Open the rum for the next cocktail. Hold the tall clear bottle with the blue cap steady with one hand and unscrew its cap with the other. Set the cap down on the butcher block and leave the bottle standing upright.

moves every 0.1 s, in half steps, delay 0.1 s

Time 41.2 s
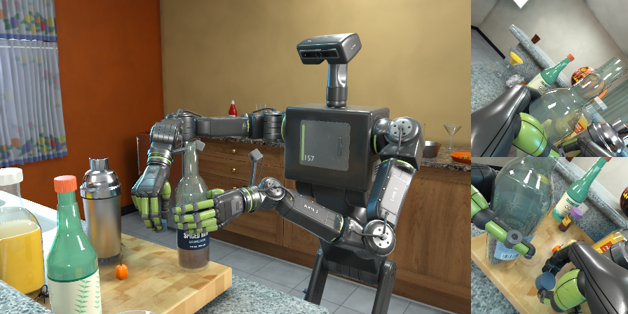C512 R456597493509600497470500405025t514525625i524565626m506565626r490542559l479541553e457551595 L470578476400505505505500600096t515510624i521395624m504396625r488396622l472397603e587610503

R502544501e502516496
R503528499e502512496
R504518500e502512496
R504508502e501504498
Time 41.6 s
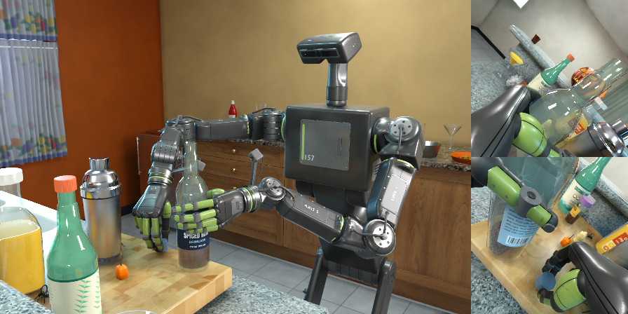C512 R456608493509600497470500405025t514525625i524565626m506565626r490542559l479541553e457555595 L470578476400505505505500600096t515510624i521398625m504396625r488396622l472397603e587610503

Re501502498
hold
hold
hold
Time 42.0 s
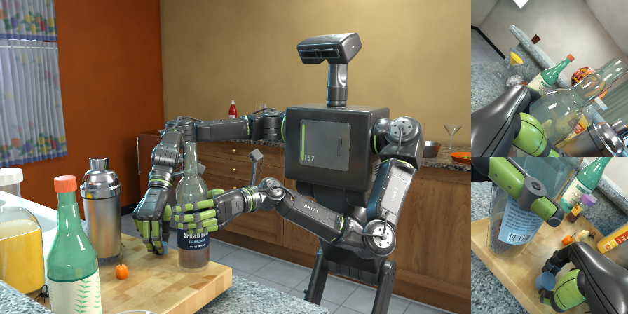C512 R456610493509600497470500405025t514525625i524565626m506565626r490542559l479541553e457555595 L470578476400505505505500600096t515510624i521398625m504396625r488396622l472397603e587610503

hold
R504496502 L504498500
R504494502
hold
R504496500
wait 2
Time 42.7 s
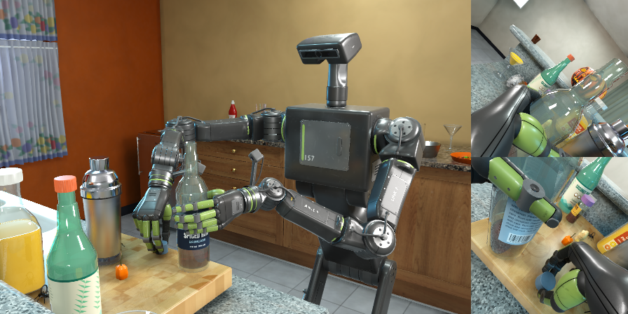C512 R456609493509600497470500405025t514525625i524565626m506565626r490542559l479541553e457555595 L470578476400505505505500600096t515510624i521398625m504396625r488396622l472397603e587610503

R504500502
R504504502
R504506502
R502506501
R503508499
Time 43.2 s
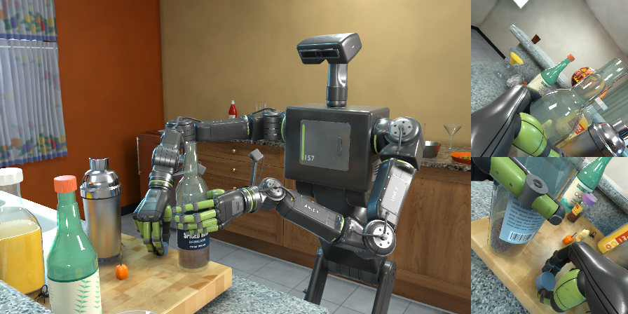C512 R456610493509600497470500405025t514525625i524565626m506565626r490542559l479541553e457556595 L470578476400505505505500600096t515510624i521398625m504396625r488396622l472397603e587610503

R504496502
R504496502
hold
hold
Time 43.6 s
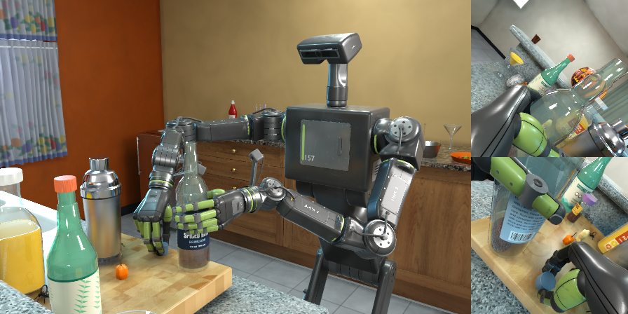C512 R456610493509600497470500405025t514525625i524565626m506565626r490542559l479541553e457556595 L470578476400505505505500600096t515510624i521398625m504396625r488396622l472397603e587610503

hold
hold
Rt501506499m500498499 L522496499t500501500i500498499m500499500r500498500
Rt500502500i500499500m500499500 L546496499
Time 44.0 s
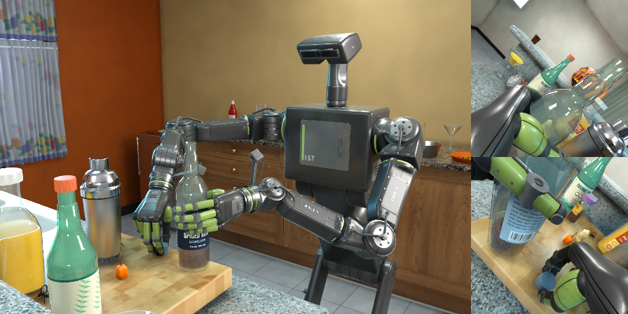C512 R456610493509600497470500405025t514525625i524565626m506565626r490542559l479541553e457556595 L470578476400505505505500600096t515510624i521398625m504396625r488396622l472397603e587610503

Rt500499500i500501500m500501500 L569494497
Rt500497500i500503500m500503500 L584490497e568512480
Rt500495500i500505500m500505500 L589480497e570504474
R502494501t500486499i500516499m500516499r500500502l500498502 L584472497e565498476
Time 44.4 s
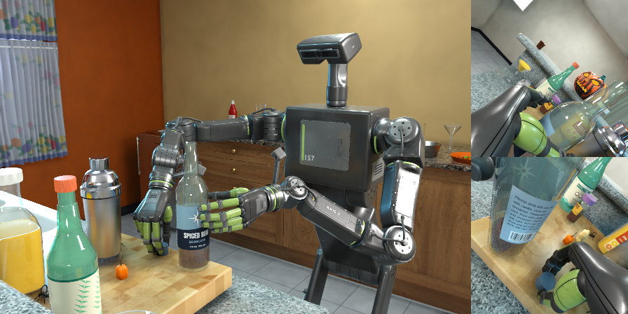C512 R456610493509600497470500405028t514523625i524566626m506566626r490542559l479541553e457556595 L484577475400506504504500600096t515511623i521400626m504396625r488394622l472397603e598613500

R502478501t501490499i500513499m500513499r500500503l500499504 L568472499e550496480
R503458503t501494500r500498506 L548476499e533494484
R505440518497500492500i500502500m500502500l500500503 L524486500
R507426534494500484500
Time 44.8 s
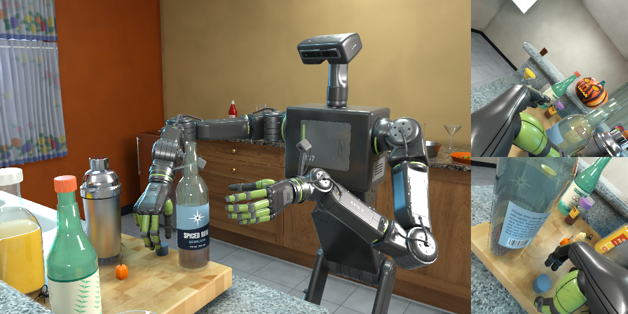C512 R456605494509600497470500405053t515512624i524580625m506581625r490541563l478540556e456554596 L499571475400506505505501600096t515511623i521400626m504396625r488394622l472397603e610613495

R509428550493500477500t500501500r500500502l500500502 L501496503
R512436558492500473500
R511450551493500477500
R508464536495500482500
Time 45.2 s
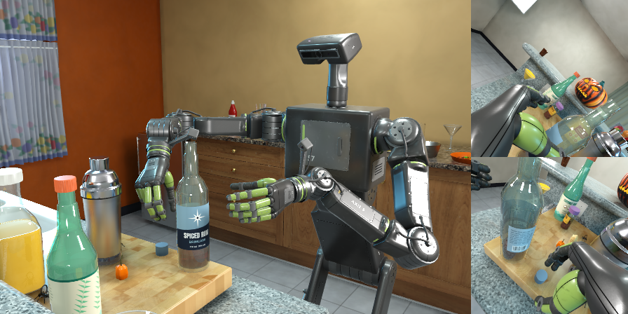C512 R459590504526596491469499405052t515513624i524580625m506581625r490540566l478540558e455551607 L499571475400506505505501600096t515511623i521400626m504396625r488394622l472397603e610612495

R505482518l501499501
hold
hold
hold
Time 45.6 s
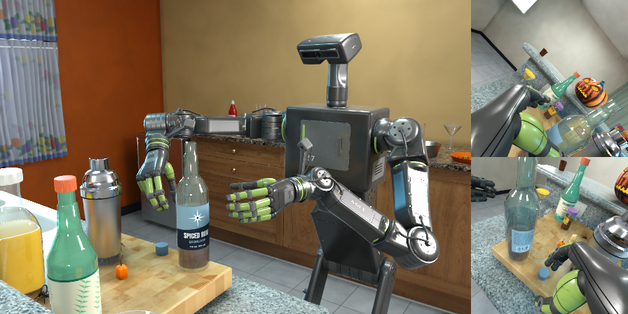C512 R459587508532594490469500405052t515513624i524580625m506581625r490540566l479539559e455551613 L499571475400505505505501600096t515511623i521400626m504396625r488394622l472397603e610612495

R504496502
hold
hold
hold
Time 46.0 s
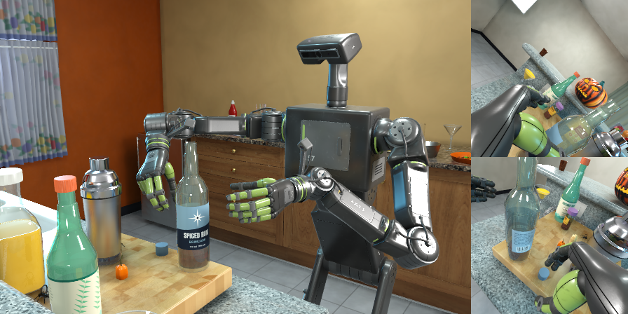C512 R459587508532594490469500405052t515513624i524580625m506581625r490540566l479539559e455551613 L499571475400506505505501600096t515511623i521400626m504396625r488394622l472397603e610612495

hold
hold
hold
hold
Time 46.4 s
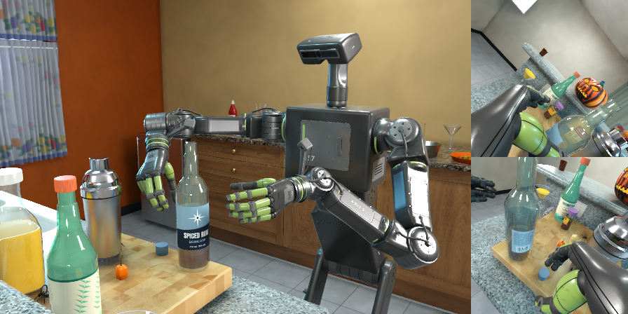C512 R459587508532594490469500405052t515513624i524580625m506581625r490540566l479539559e455551612 L499571475400505505505501600096t515511623i521400626m504396625r488394622l472397603e610612495

hold
hold
hold
hold
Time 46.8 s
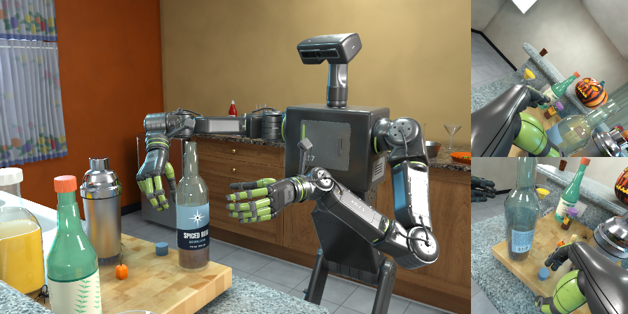C512 R459587508532594490469500405052t515513624i524580625m506581625r490540566l479539559e455551612 L499571475400506505505501600096t515511623i521400626m504396625r488394622l472397603e610612495

done
